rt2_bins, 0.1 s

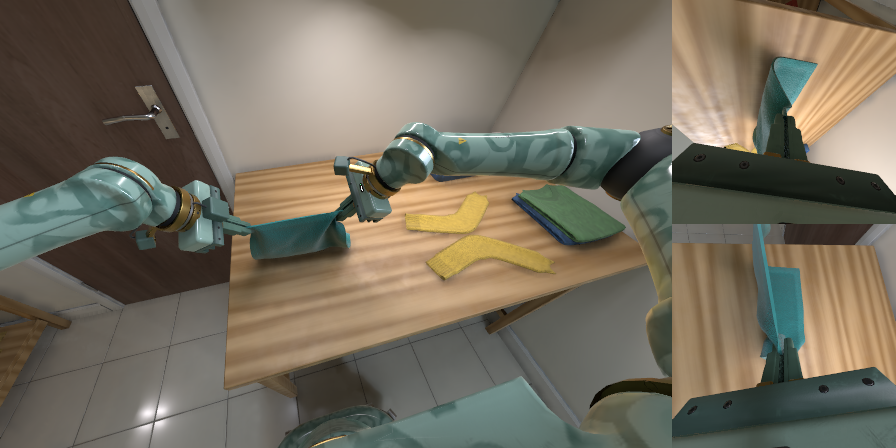R 513 -117 142, 29 47 -83, 94 0 33, 3. L 516 93 151, 31 -48 -82, 94 1 35, 3. Base. Head -14 49. Camera 177 -19 509, 64 -16 -75, -25 -97 0

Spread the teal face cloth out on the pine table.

0 119 128 117 128 130 128 255 119 128 117 128 130 128 255 128 128 128 128 128
